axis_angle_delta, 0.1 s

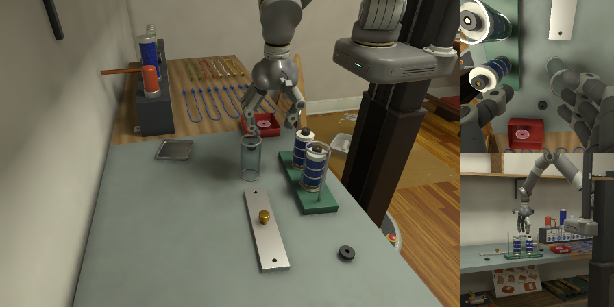R 515 255 175, 0 -1 -100, 99 -12 0, 70, tips 0 -48 176, 30 45 178, 0 46 178, -30 45 177. Base. Camera 781 907 548, -19 -81 -56, -97 23 -1

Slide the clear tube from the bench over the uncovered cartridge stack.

position: 4.1 -0.6 -1.3; rotation: 0.52 -0.85 0.01 0.4; gripper: 7.1; thumb: 0.0 0.0 0.0; index: 0.0 0.0 0.0; middle: 0.0 0.0 0.0; ring: 0.0 0.1 0.1
base: 0.0 0.0 0.0
